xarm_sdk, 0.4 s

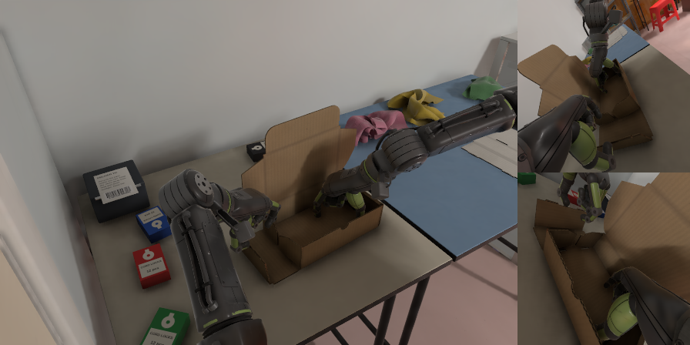R 534 15 16, 1 0 -100, 85 52 1, 52, tips 13 0 124, 14 90 126, 6 44 66, -10 42 59, -21 40 53. L 545 211 62, 5 -15 -99, -21 96 -16, 29, tips 15 -15 108, 16 -75 108, 7 -43 72, -10 -40 64, -21 -39 57. Base. Camera 70 495 616, 69 -42 -59, -54 -84 -3
right.set_servo_cartesian([533.8, 15.4, 16.4, 179.3, 0.5, 121.6])
right.set_gripper_position(459)
right.move_thumb(12.9, 0.1, 124.0)
right.move_index(14.4, 90.1, 125.6)
right.move_middle(6.4, 44.0, 66.3)
right.move_ring(-10.0, 41.7, 59.0)
right.move_little(-21.3, 40.5, 53.5)
left.set_servo_cartesian([545.1, 211.0, 62.1, -170.9, 1.1, -167.4])
left.set_gripper_position(258)
left.move_thumb(14.8, -14.9, 107.9)
left.move_index(16.2, -74.8, 107.8)
left.move_middle(6.6, -43.3, 71.6)
left.move_ring(-10.0, -39.8, 64.0)
left.move_little(-21.5, -39.4, 57.5)
base.move(0.0, 0.0, 0.0)

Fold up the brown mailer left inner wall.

right.set_servo_cartesian([532.0, 12.9, -2.1, 179.5, 0.7, 121.6])
right.set_gripper_position(327)
right.move_thumb(15.1, 5.6, 125.0)
right.move_index(15.5, 88.0, 126.4)
right.move_middle(6.4, 44.1, 68.6)
right.move_ring(-10.0, 41.4, 60.1)
right.move_little(-21.3, 40.4, 54.8)
left.set_servo_cartesian([547.1, 183.5, 50.9, -155.5, 0.6, -164.9])
left.set_gripper_position(220)
left.move_thumb(16.8, -18.6, 106.5)
left.move_index(15.8, -74.5, 107.3)
left.move_middle(6.6, -43.4, 74.2)
left.move_ring(-10.0, -40.8, 65.6)
left.move_little(-21.5, -39.6, 58.5)
base.move(0.0, -0.2, 0.0)
